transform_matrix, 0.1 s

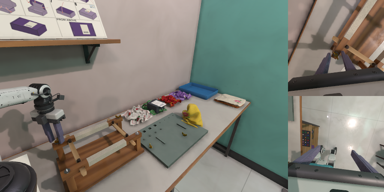R 416 -145 416, 0 0 -100, 0 -100 0, 128. L 146 736 150, 0 0 -100, 64 -77 0, 44. Base. Head 49 24. Camera 131 69 615, 60 69 -41, 75 -66 0
right matrix: 1.000 0.000 0.000 0.416 0.000 -1.000 -0.001 -0.145 0.000 0.001 -1.000 0.416; gripper: 0.128
left matrix: 0.768 0.640 0.003 0.146 0.640 -0.768 0.000 0.736 0.002 0.002 -1.000 0.150; gripper: 0.044
base: 0.000 0.000 0.000
head: 0.849 0.421

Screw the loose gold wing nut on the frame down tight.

left matrix: 0.390 0.921 0.002 0.145 0.921 -0.390 0.001 0.736 0.002 0.001 -1.000 0.151
